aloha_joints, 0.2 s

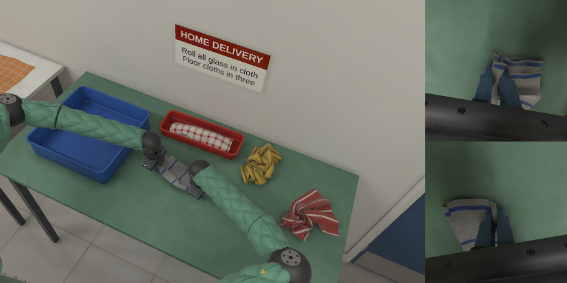R joints 88 41 -107 101 76 -69 -22, 797 -172 864, 14 -1 -99, -99 5 -14, 6. L joints 85 31 -103 96 75 -71 -24, 815 62 864, 15 -1 -99, 99 -5 15, 12. Torso joints 717. Camera 115 -472 2140, 58 24 -78, 47 -88 8
[1.478, 0.542, -1.802, 1.679, 1.311, -1.236, -0.418, 0.11, 1.529, 0.710, -1.875, 1.769, 1.323, -1.199, -0.389, 0.05, 0.717]

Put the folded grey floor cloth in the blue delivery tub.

[1.478, 0.541, -1.801, 1.676, 1.315, -1.238, -0.422, 0.08, 1.529, 0.711, -1.875, 1.767, 1.325, -1.198, -0.391, 0.04, 0.717]
